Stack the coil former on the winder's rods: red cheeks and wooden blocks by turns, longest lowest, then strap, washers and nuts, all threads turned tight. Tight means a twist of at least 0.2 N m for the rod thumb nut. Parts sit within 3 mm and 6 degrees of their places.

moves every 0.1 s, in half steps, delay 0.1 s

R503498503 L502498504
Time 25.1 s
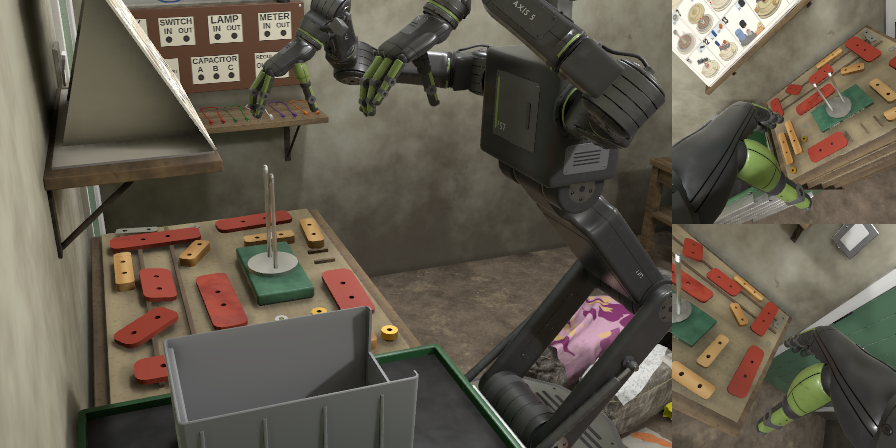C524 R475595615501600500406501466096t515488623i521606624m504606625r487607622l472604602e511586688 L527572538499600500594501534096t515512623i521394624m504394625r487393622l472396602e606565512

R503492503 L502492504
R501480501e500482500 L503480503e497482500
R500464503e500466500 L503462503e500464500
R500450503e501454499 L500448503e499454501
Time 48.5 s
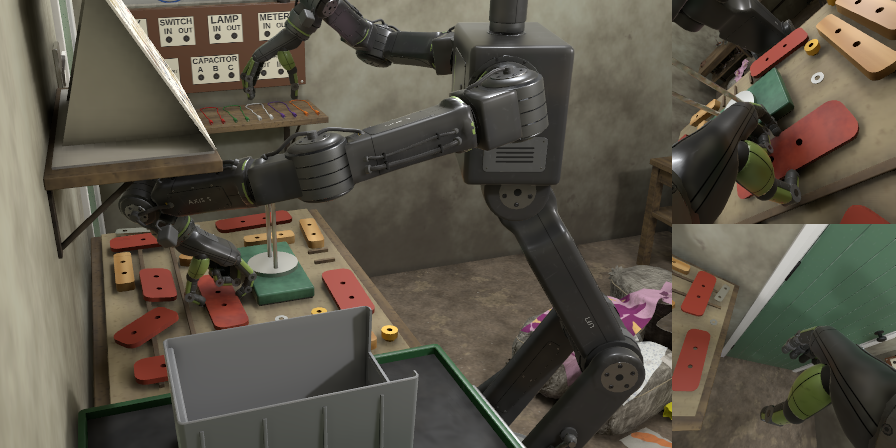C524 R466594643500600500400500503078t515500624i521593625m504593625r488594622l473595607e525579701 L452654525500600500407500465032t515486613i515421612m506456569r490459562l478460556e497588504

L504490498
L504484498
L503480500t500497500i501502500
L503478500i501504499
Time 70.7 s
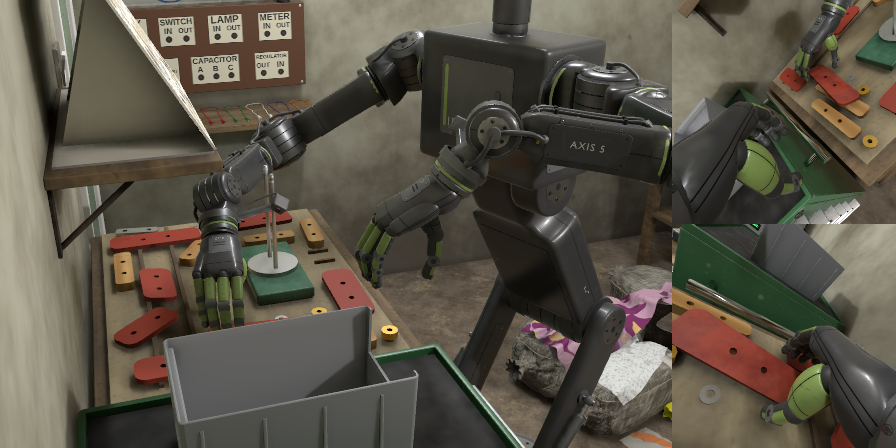C524 R463648497511594469508468406072t516502624i521589625m504590625r488591622l473592608e472610607 L524611468500600500600500505053t515487624i521419625m504419625r487418622l473416610e623572457

R501506499501500501500t499513500i500495500m500489500r500489500l500493500
R503502500500500500500t500505500i500501500m500495500r500495500l500497500
Rt500502500i500498500m500500499r500494500l500495500
Rt501510499i500494499m500499499
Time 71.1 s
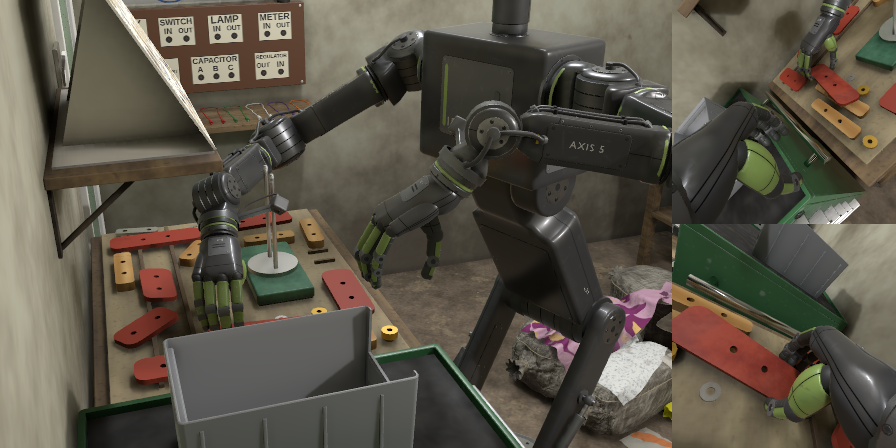C524 R462649497510595471508470405054t515511624i521580625m504580625r488578622l473579610e472610606 L524611468500600500600500505053t515487624i521419625m504419625r487418622l473416610e623572458

Rt501518498i500489499m500497499r500497500
Rt501521498i500490499m500496500
R503500503500500500500t501522497i500488499m500494499r500497499l500497500
R503496500504500501500
R507492495510500504500t501520497m500493499
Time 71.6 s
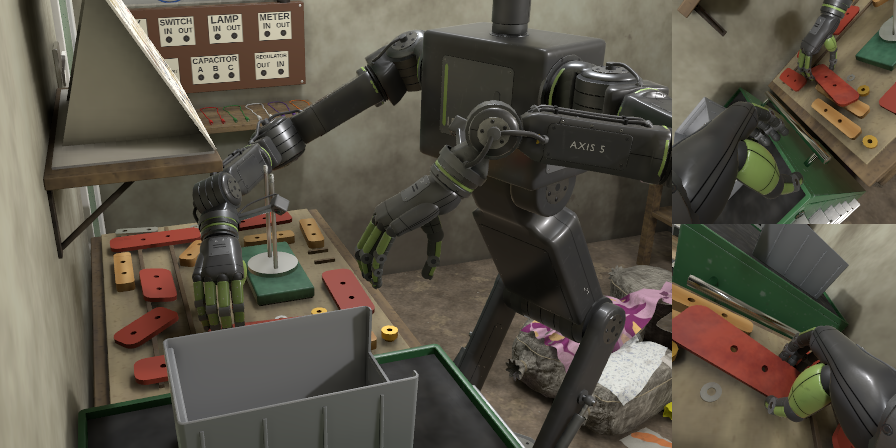C524 R463649497510595471508470405051t515513624i521579625m504579625r487578622l473577610e472610606 L524611468500600500600500505053t515487624i521419625m504419625r487418622l473416610e623572458

R512488489517498505500
R516486485523498507500m500495499
R518492484526500510500t501517497i499489498m500494499l500496500
R518494484526500510500t502512499i499492499m500495500
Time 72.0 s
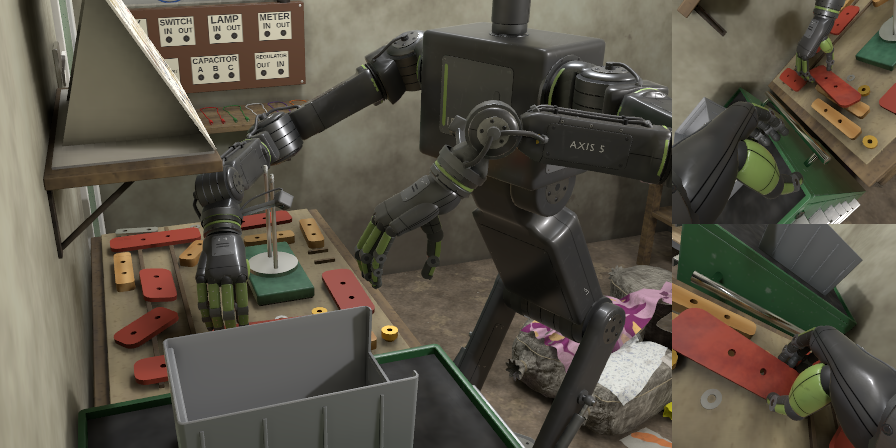C524 R465648494506599485510485402044t514517624i521575625m504576625r488575621l473575610e471604597 L524611468500600500600500505053t515487624i521419625m504419625r487418622l473416610e623572458

R516498488522500509500t502509499i500494499m500497500
R502500504500500500500t502508499i500495500
hold
hold
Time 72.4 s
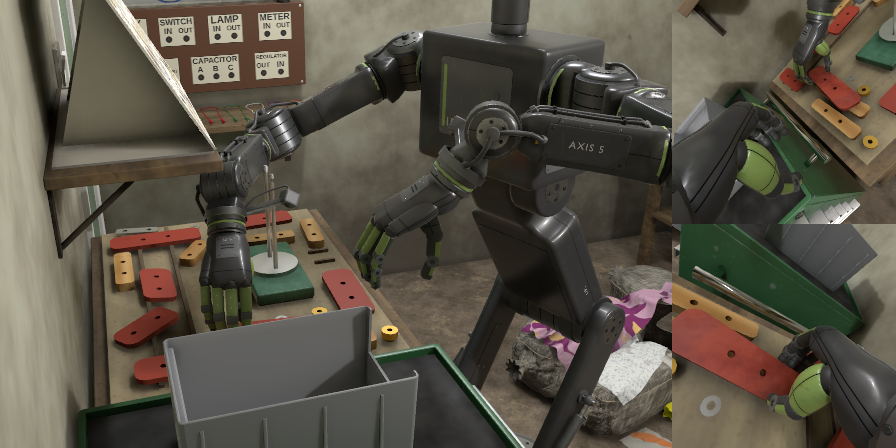C524 R465647494504599490510490401044t515516624i521575625m504575625r488575621l473571610e471602596 L523611468500600500600500505053t515487624i521419625m504419625r487418622l473416610e623572458

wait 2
Rt501506499i500497499m500499499
Rt500502500i500499500m500499500
Rt500499500i500501500m500501500r500501500l500501500
Rt500497500i500503500m500503500r500504500l500504500
Rt500495500i500505500m500506500r500506500l500506500
